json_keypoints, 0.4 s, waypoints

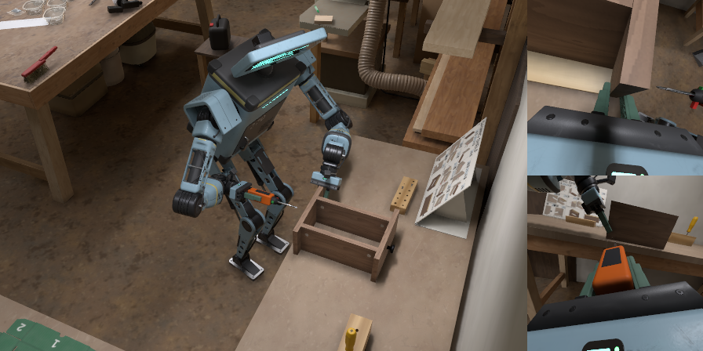R 251 -214 789, 97 23 2, 20 -89 41, 42. L 485 -127 818, 14 -60 -79, -98 -22 -1, 18. Base. Camera 1288 -1330 2312, -49 54 -68, 77 64 -5
{"right": {"points": [134.1, -241.4, 786.3, 244.6, -186.1, 776.6, 257.0, -241.2, 801.8]}, "left": {"points": [468.3, -55.4, 912.6, 466.7, -131.3, 817.8, 503.6, -122.9, 818.0]}, "base": [0.0, 0.0, 0.000]}

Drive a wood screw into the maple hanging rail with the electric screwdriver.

{"right": {"points": [134.0, -241.4, 786.6, 245.4, -190.4, 779.3, 255.9, -236.9, 800.6]}, "left": {"points": [466.0, -50.5, 913.2, 472.9, -124.4, 818.3, 492.6, -120.0, 818.5]}, "base": [-0.1, 0.0, 0.000]}
